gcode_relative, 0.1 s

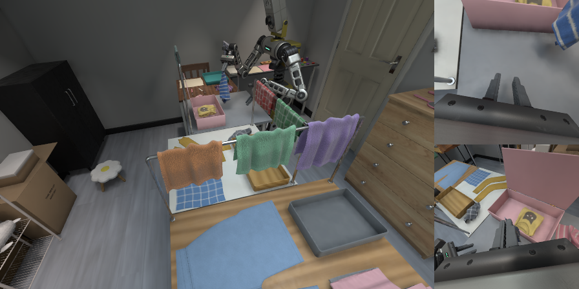R 475 8 1122, 54 57 -61, 72 -69 0, 2. L 321 169 890, 58 -13 -81, -22 -98 0, 26. Base. Camera 802 1453 1583, -12 -76 -64, -98 21 -6

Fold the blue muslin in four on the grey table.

T1 G91 G1 X0.7 Y0.3 Z0.0 A0.0 B0.0 C0.0 S2.9
